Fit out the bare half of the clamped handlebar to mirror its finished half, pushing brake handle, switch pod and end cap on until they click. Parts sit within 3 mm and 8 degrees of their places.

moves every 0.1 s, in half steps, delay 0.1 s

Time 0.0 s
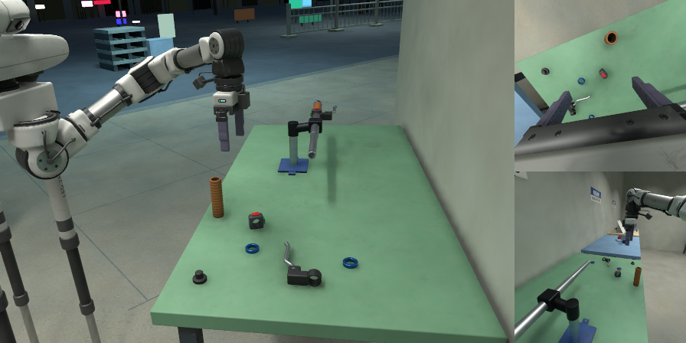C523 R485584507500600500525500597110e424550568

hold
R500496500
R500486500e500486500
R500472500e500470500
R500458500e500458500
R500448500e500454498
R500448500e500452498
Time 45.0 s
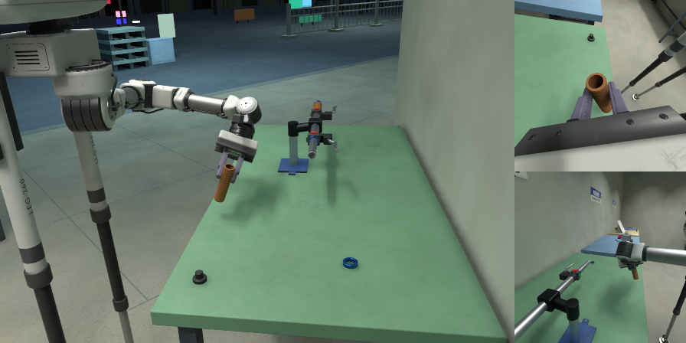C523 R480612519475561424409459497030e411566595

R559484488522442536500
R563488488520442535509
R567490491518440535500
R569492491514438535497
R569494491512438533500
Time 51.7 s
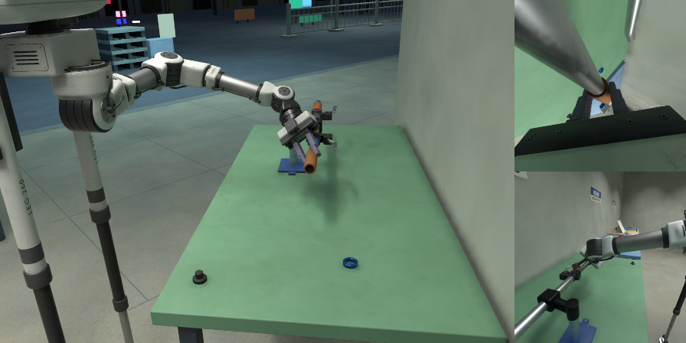C523 R537606531530554421577437486031e434550589

hold
R510498555
R515498579
R515498577
R513500551492496501490
R508500531490500501490
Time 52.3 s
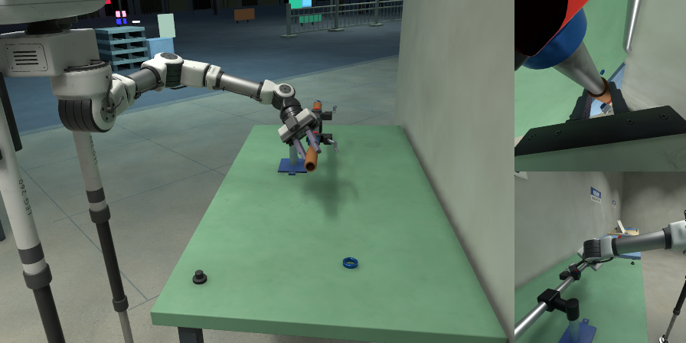C523 R538606539530553421577438487031e434552589

R505500516496498500490
hold
R505500516
hold
hold
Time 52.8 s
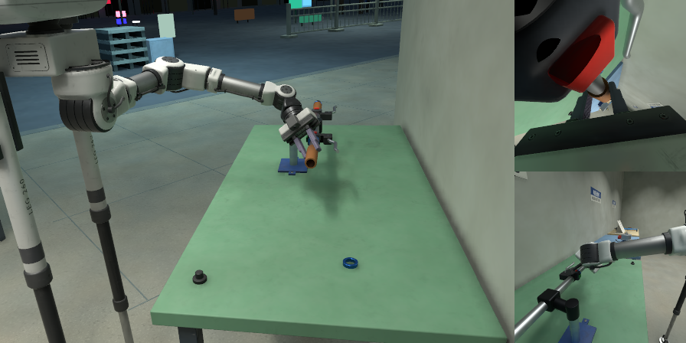C523 R538606540529551419577438488031e434553589

hold
R503500508
R504500502500498500510
R502500500500498500509
hold
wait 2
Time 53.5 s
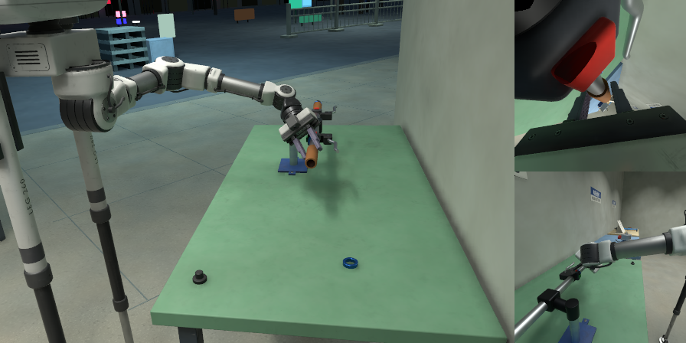C523 R539606540529552419577438488040e434553589

hold
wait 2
R500502498508492497500
R502504496518484495500
R500502494522482494500
R500502496522482494500
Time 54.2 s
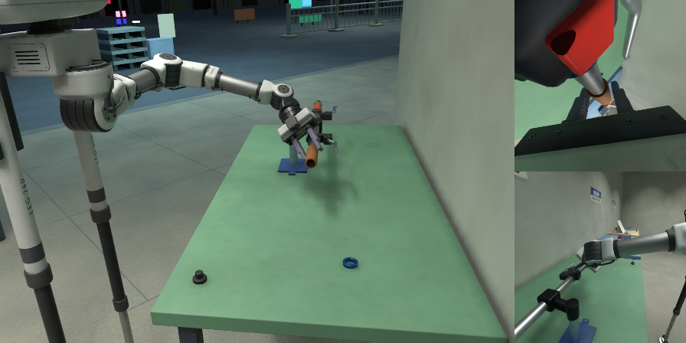C523 R539606539536557426577437489040e431546590

R500504496522480494500
R500502496522482496500
R500500498514488497500
hold
hold
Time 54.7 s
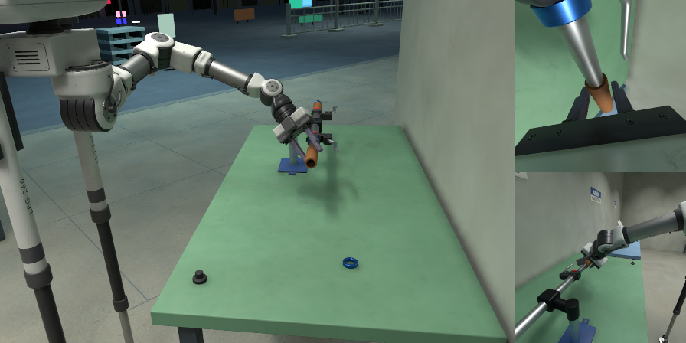C523 R539606538548566442575435489040e428535588

hold
R500500500500500500460
hold
hold
hold
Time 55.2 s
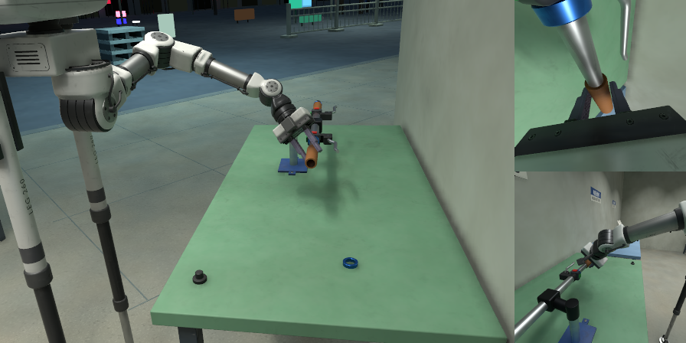C523 R539607539548566442575435489031e428535588

hold
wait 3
R507500545502500500500
R514500589
R520500620
R520498616
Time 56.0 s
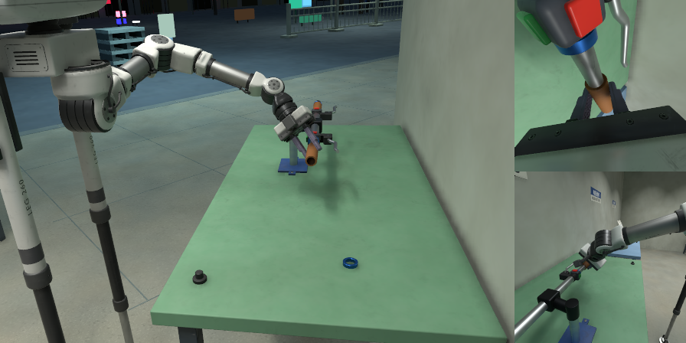C523 R540607548546566441576436488031e428539589

R516498589
R510498561
R506498536
hold
hold
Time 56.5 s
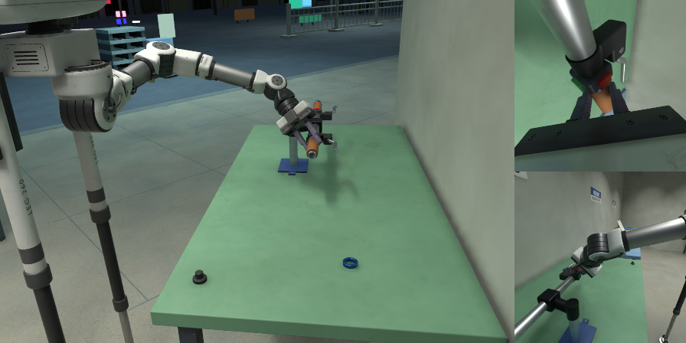C523 R542607558546566441576436488031e428542590

R503500514
R502500500504496498514
R500500498
hold
hold
hold
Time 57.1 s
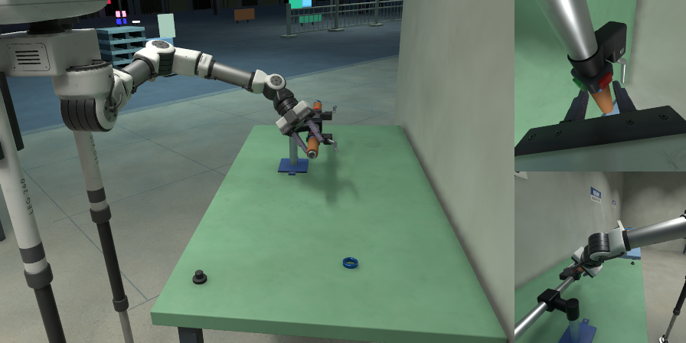C523 R542607558548567443576436488045e428541590

hold
hold
hold
hold
R487480517
R472456534500502498503
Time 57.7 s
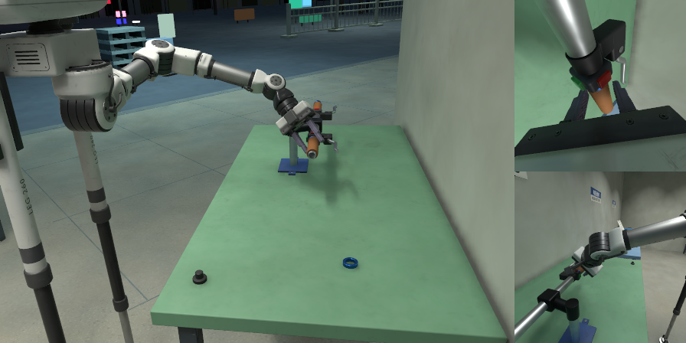C523 R542606558548567443576436488045e427540590

R465426536505510492500
R469412518511522485504
R481424487520536475500
R493446459526548468504
R501466434527554464500
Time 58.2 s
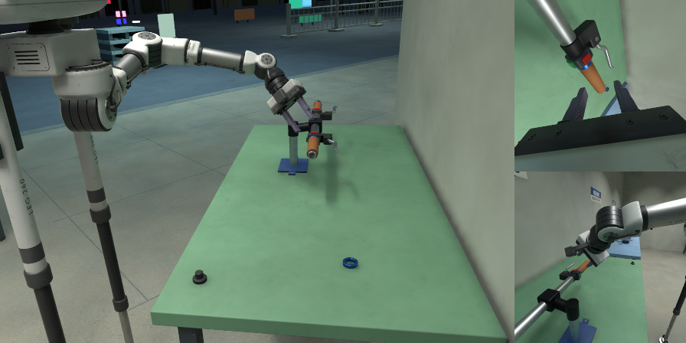C523 R535588561546566441562429468051e419535591

R506480418527556464500
R509492402527556462500e528510496
R512502391525554460504
R514512383523554459500
R516520379521552461500
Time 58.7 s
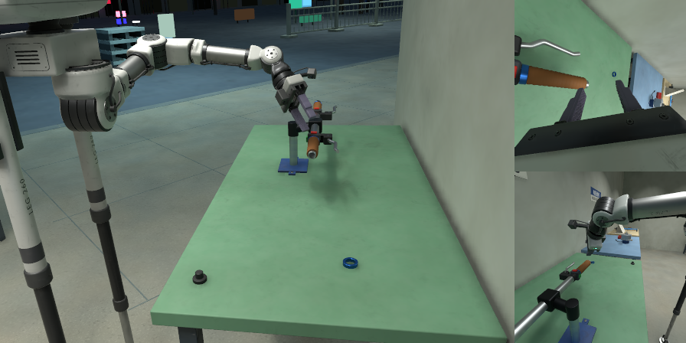C523 R537585537538567436511428431055e427539590

R517528375519552461500
R517536377519550461500
R516542379517548461500
R518548381517548461500
R518554383515548461500
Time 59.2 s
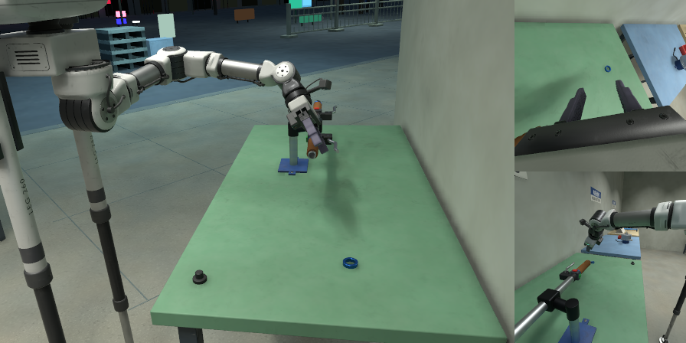C523 R541594505531566432455447428055e445549584

R518560387515548461500
R519566393515548459500
R519572397513550457500
R516580407513552455500
R514584419511550455500
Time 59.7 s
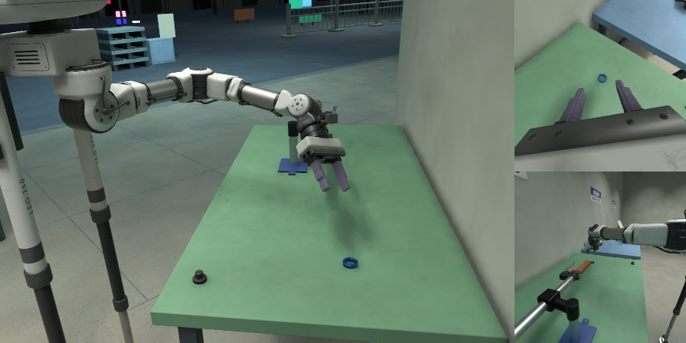C523 R546611477524565428413480454055e462565572

R512578439508534468500
R509566459503518482500
R506546478
R501530490
R502516496
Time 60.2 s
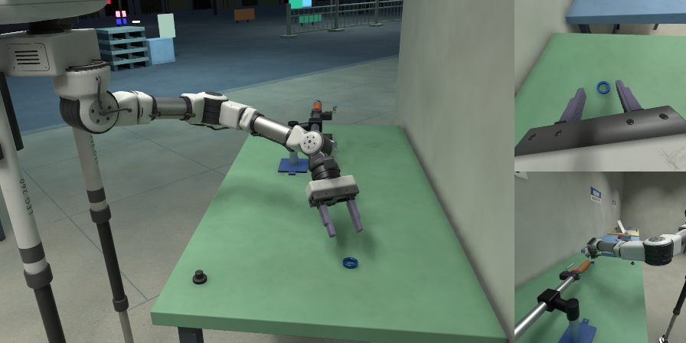C523 R549628465520564426403500474055e467577564

R502508498
R500504500
hold
hold
hold
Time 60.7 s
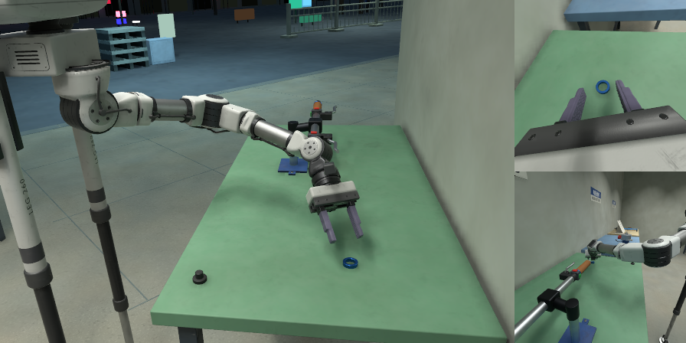C523 R549629464521564426404500474055e468577564

R503518488502500500491
R506538476502500500489
R506548470
R506546474
R505536480
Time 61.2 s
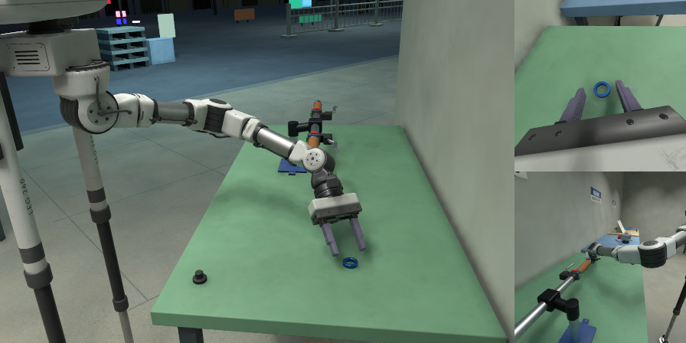C523 R550638459520565426404500474045e470581559

R503526486
R503512492
hold
hold
R500506498500500500460
R500506498500500500460
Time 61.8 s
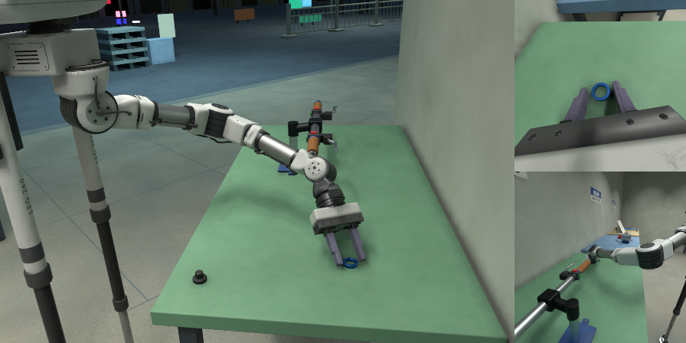C523 R550641458520564426404500474044e471583557

R500506498500500500460
R502506498502500500460
hold
R500506498
hold
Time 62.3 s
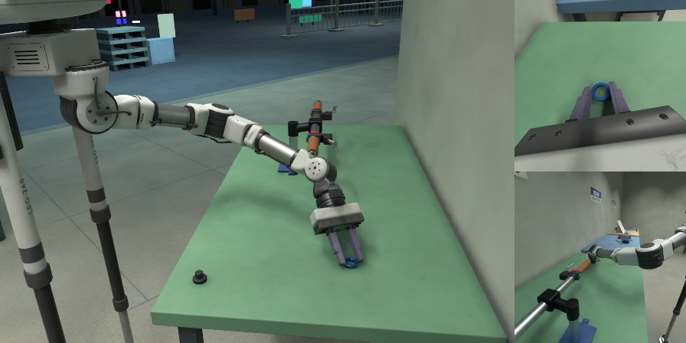C523 R550641457520565426404500474032e471583557

hold
R498478506510502499500
R495452516524504498500
R490434533546508497500
R480440551564514500500
R475448568574516501500e527336462
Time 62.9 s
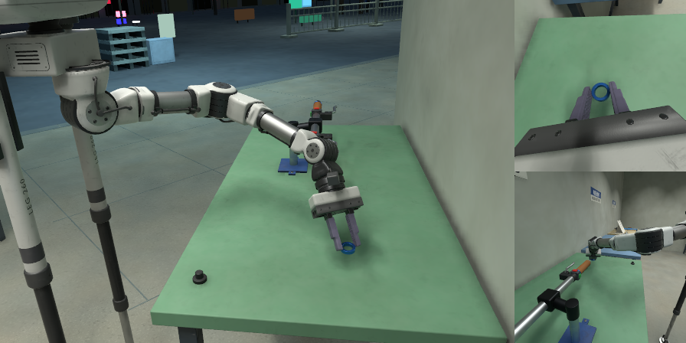C523 R548630464517583447402508481032e476559557

R472454584576518503500
R469460598576520507500
R466464608575520511500
R466470612575520515500
R466474616575520517500e506464466
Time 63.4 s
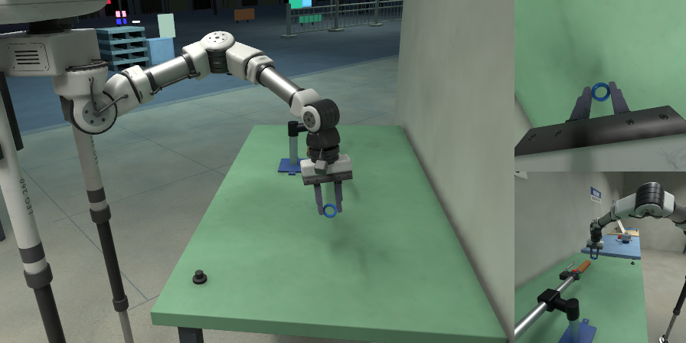C523 R540620489507599507400507504032e478530546

R468476618573520521500e511500479
R472480616572520525500e516506473
R476482611572518529500
R481482599570516529500
R488482583558510526500
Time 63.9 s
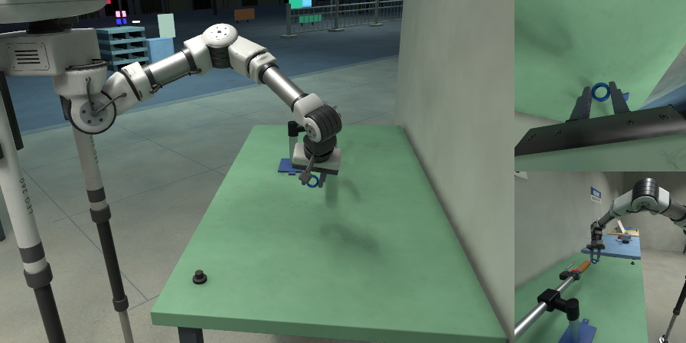C523 R534614517494576564404479517032e481529537

R494486564543508521500
R499490546525504514500
R500494530
R501496516
hold
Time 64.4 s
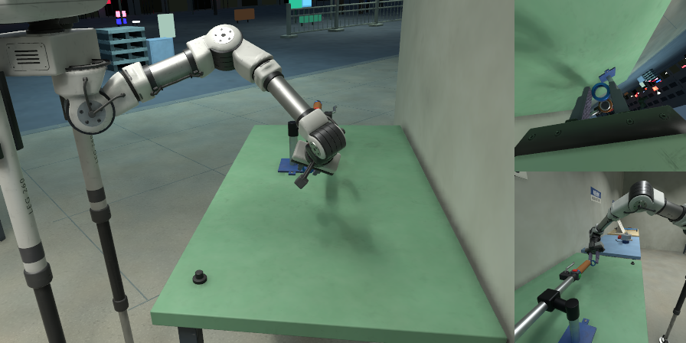C523 R533611528490560579407466514032e483529534

R502500502
hold
R500500500
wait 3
R504492504
R507482511
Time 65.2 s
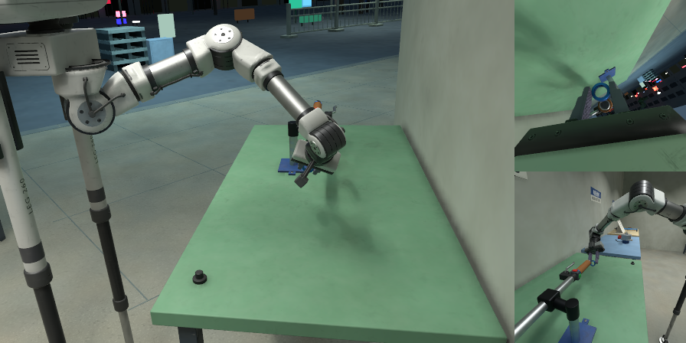C523 R533611528490561579407466514032e482529534

R511476515
R511478517
R509486519
R505494520
R503500520
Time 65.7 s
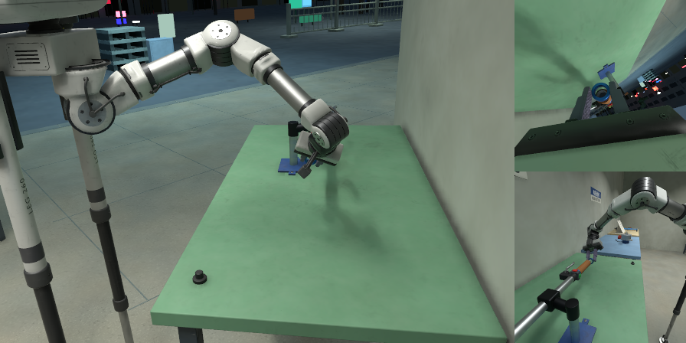C523 R536607532490561579407466514032e481527536

R503500516
R503496510498500500500
R504492504496498500500
R504492502490496501500
R502492504484494503500
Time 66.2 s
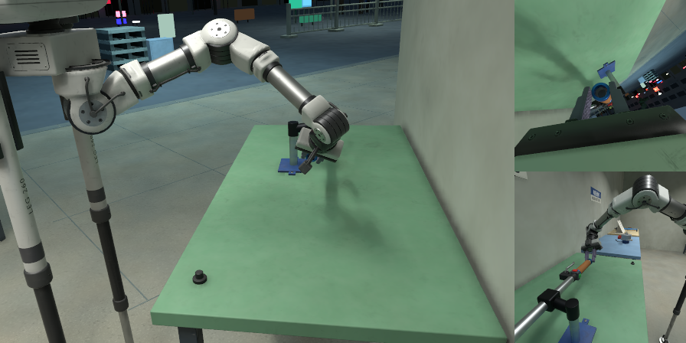C523 R536606535489563577407466514032e480526538

R502496506482494501500
R500498506484494501500
hold
R500498500498498502500
hold
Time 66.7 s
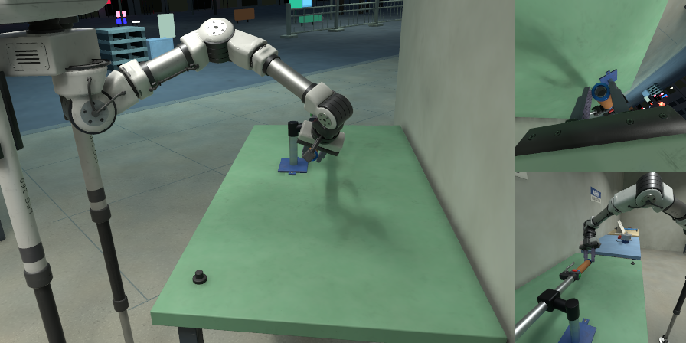C523 R537606536485572568407466515032e478526542

hold
R502500506
R501500510
R501500508
hold
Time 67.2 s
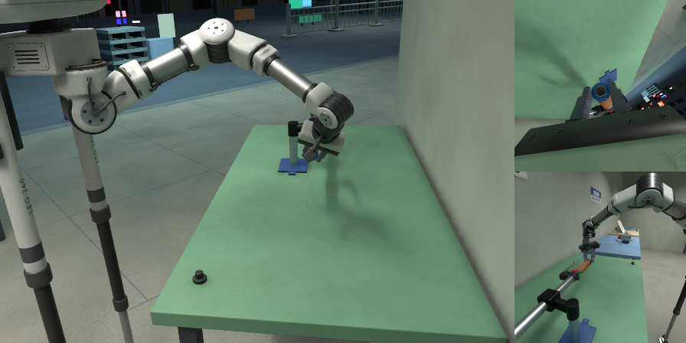C523 R537606537484572568407466514032e478526543

hold
hold
R500500500500500500513
hold
hold
R500500500
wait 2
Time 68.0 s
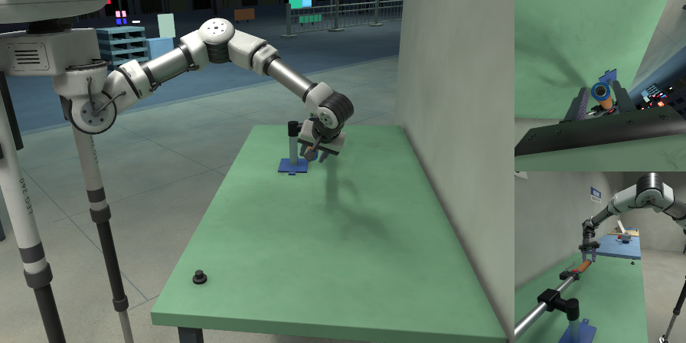C523 R537606537484572568407466514045e478526543

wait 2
R504478476
R505456452498500502504
R491454425479500515500
R468470412460500529507
R441494402445500538500
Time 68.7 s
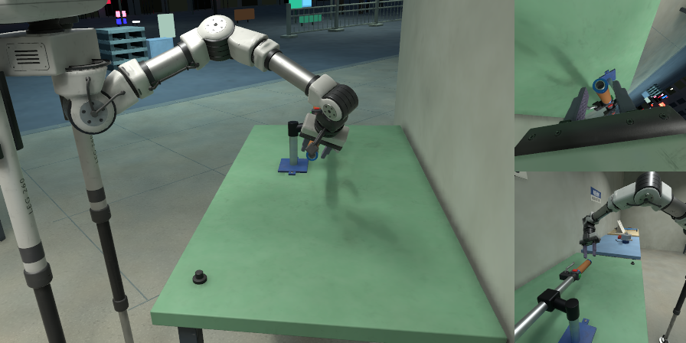C523 R536599526479577561410461518046e478524540

R421514394439502538500
R407528391440502534500
R403534393442502530504
R401540395444502524500
R401544397444502520500
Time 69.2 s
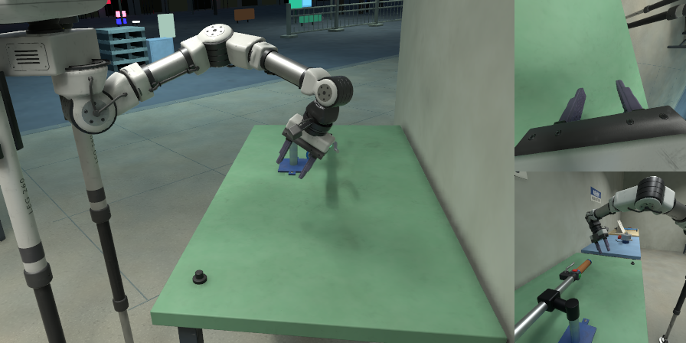C523 R515603499455588519423452543056e477533549

R401546401447502518500
R402548403445500516500e487574543
R404550403443500514500
R404552405441500512500
R404556407435498510500
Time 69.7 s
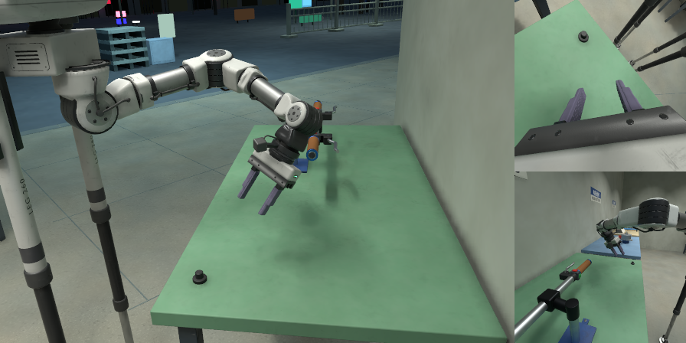C523 R490615474444580479430468564056e473554560

R410558414433496507500
R427550429442496504500
R447540448456496501500
R466530466476496500500
R479522481490498499500
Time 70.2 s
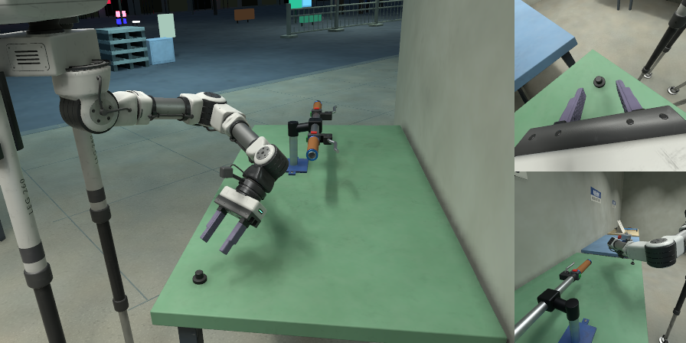C523 R472628456442559444429498571056e463581567

R489514489
hold
hold
R500502500
hold
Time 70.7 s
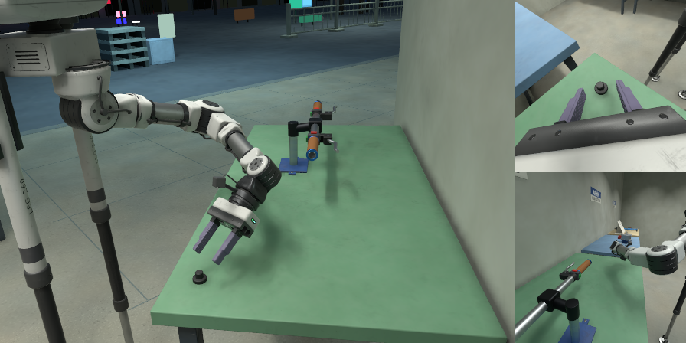C523 R470630453442558442429500570056e463583567

hold
R497514492500500500490
R491528481498500500488
R484538477
R481538479
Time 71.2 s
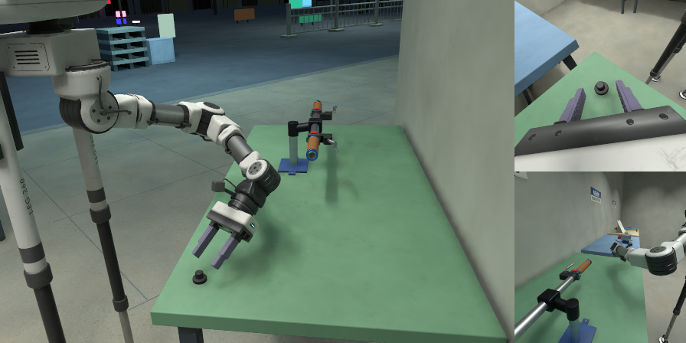C523 R469634451442557442429500570056e463586565

R483532483
R489524489
R494514496
hold
R498502498500500500460
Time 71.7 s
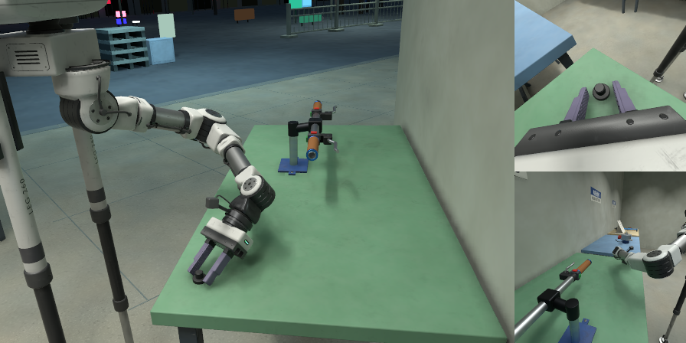C523 R466640448442557442429500570044e464589563

R498502498500500500460
R498502500500500500460
hold
R500502498500500500460
hold
hold
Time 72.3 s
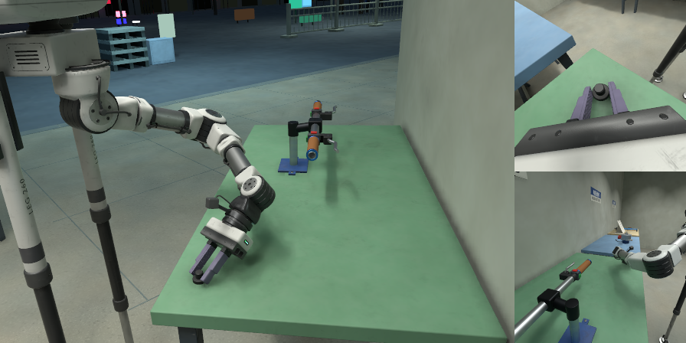C523 R465640448442557442429500571030e464589563

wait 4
R504490500507500486500
R508478499516500471500
R514474499527502454500
R518480497534502444500
R524486498538504438500
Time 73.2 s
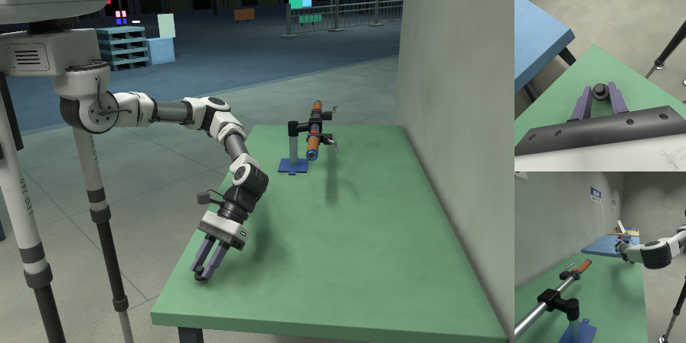C523 R467637448458577452431507572030e472569561

R528490496540504439500
R532494496542506439500
R532496496544506441500
R534500496546506443500
R534502496548504443500
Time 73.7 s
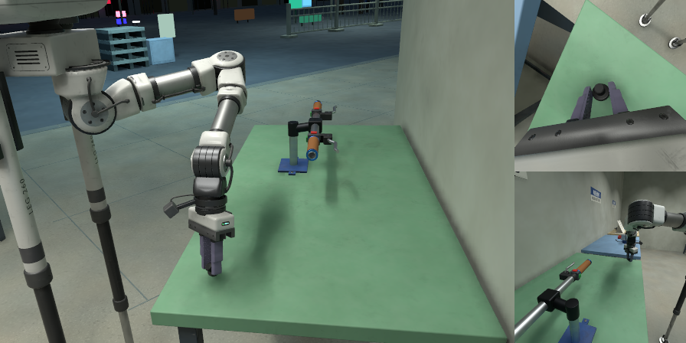C523 R475635447505599487441513579030e486540533

R532506496548504443500
R528508496550506445500
R522514498550504449500
R518520497545502455500
R510522501530502472500
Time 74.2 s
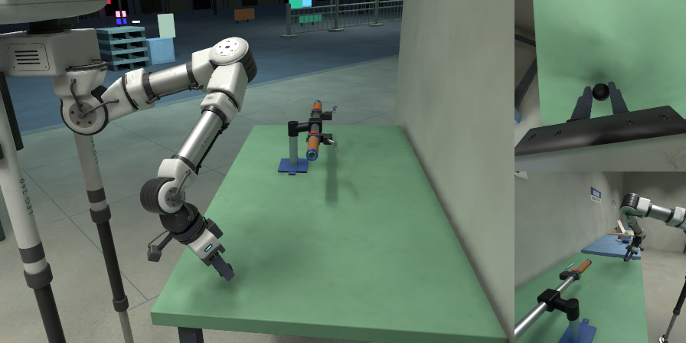C523 R482637446550583526449504586030e489536491

R504518502513500491516
R500512504
hold
hold
hold
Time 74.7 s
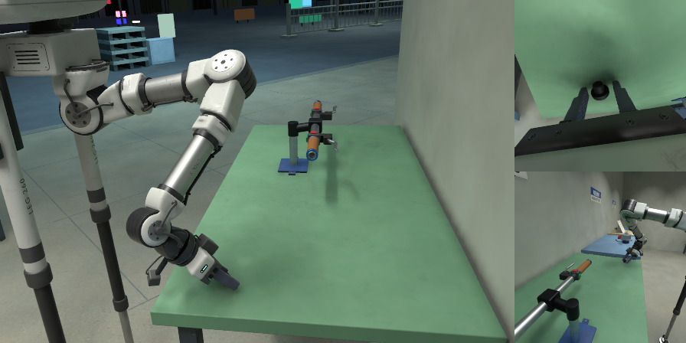C523 R483640446557576533449500586046e488539486

hold
hold
hold
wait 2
R498496500493500514500
R498492500486500527500
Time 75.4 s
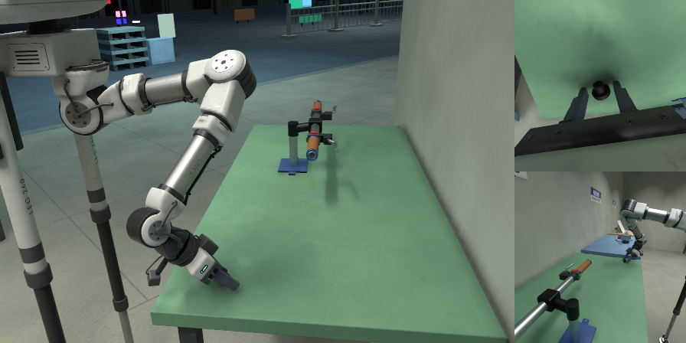C523 R483640446554578532449500586046e489539488

R500486502477500541500
R498486502470500550500
R500486502468500556500e498506644
R502488500468500556500
R504490500466500556500
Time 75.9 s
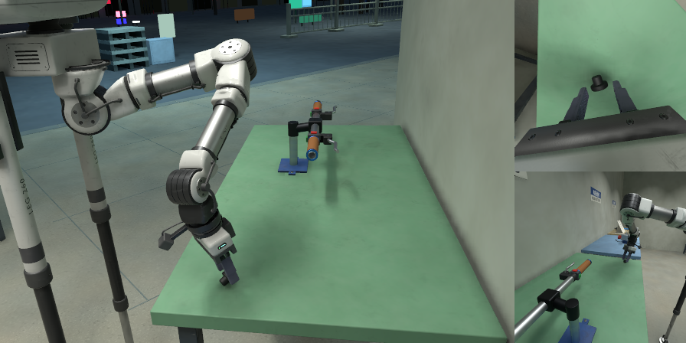C523 R483636446515598510449499586046e489538519

R506492502466500556500
R506494502466500556500
R508496503468500554500
R506498502473500544500
R504500504480500535500
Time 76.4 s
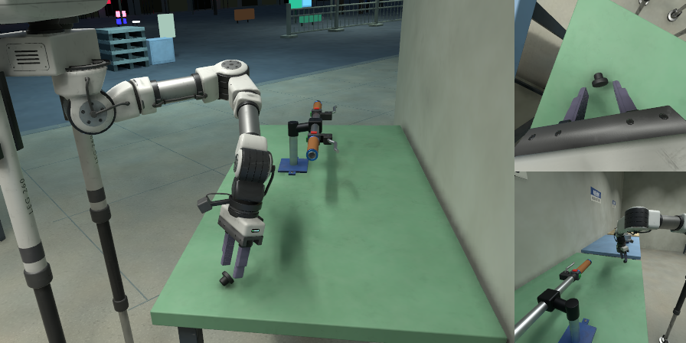C523 R484635447469593482449500586046e484555542

R502502502486502523500
R502502502493500516500
R500502502497500508500
R502500500498500504500
R500500500
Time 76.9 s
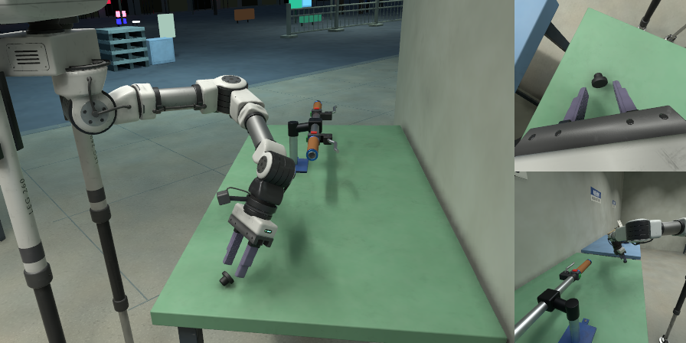C523 R485635447457587475449500586046e483562545

R500500500
hold
hold
R492512495500492500497
R486524493500484498497
R488526493500486498500
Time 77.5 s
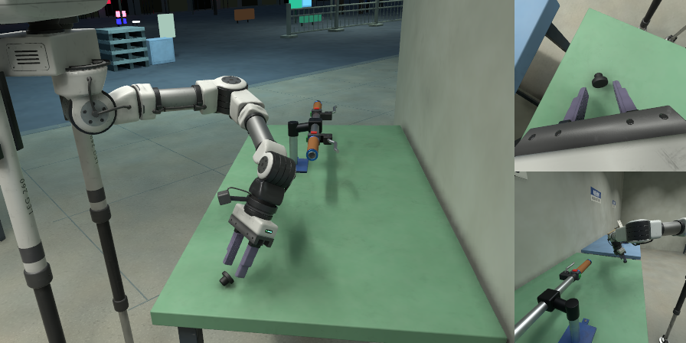C523 R484637447458587473446500584046e482563546

R494518496
R498510498
R498504500
hold
R500500500500500500460
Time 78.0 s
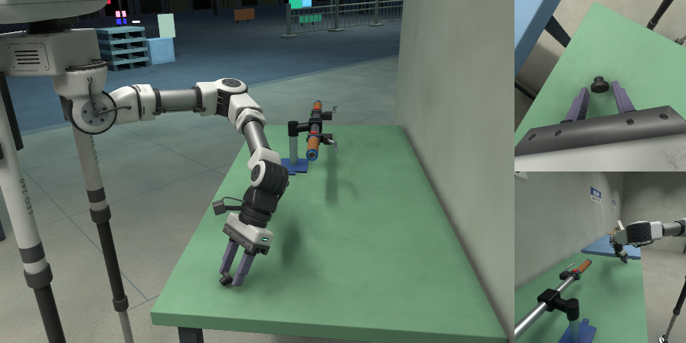C523 R482640446460587472443500582043e482564546

R502500500500500500460
R500500500500500500469
hold
hold
hold
R506476506503508492500
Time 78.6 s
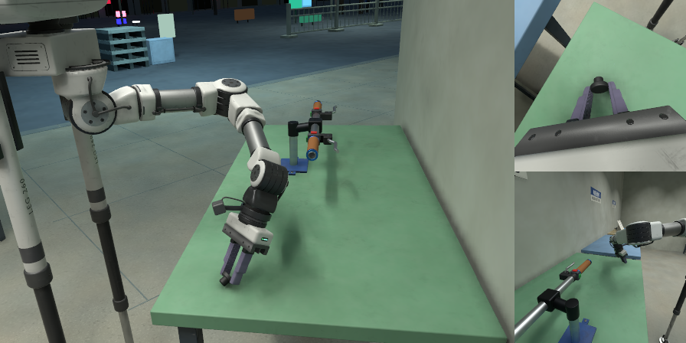C523 R483640446460587471443500582030e482564546

R511454515503518480500
R520444525506532466500
R528450534511542459500
R537454545515550455500
R542456553519552455500
